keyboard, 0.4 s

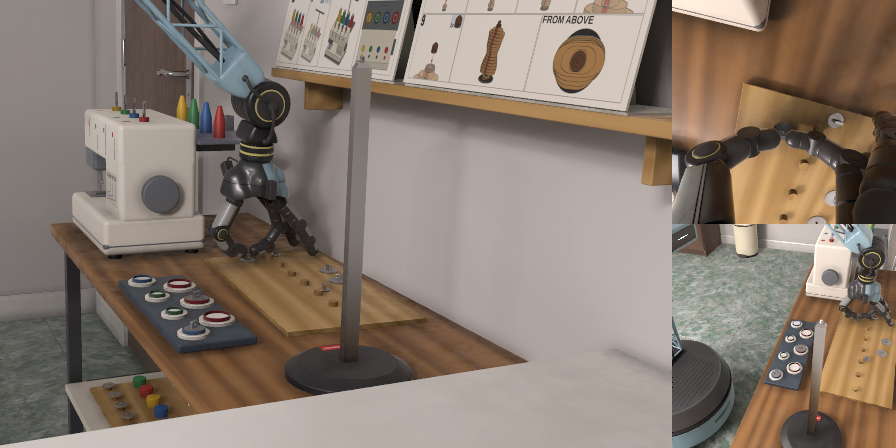R -141 396 1575, -6 99 8, 81 0 58, 5, tips 0 -17 158, 30 116 164, 0 12 160, -30 118 162. Camera 418, 1 21 98, 100 -4 0

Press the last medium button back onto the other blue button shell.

> a12 r34 s13 q2 x2 middle 0 0 1
